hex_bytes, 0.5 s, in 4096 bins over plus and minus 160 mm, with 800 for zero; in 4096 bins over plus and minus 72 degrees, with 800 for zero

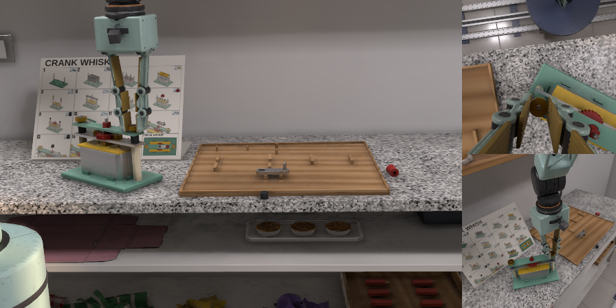R -238 331 1491, 0 100 0, -94 0 33, 27. Base. Camera 492, -1 27 96, 100 3 0

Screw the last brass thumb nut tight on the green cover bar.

8008017F4800800800C91800800800
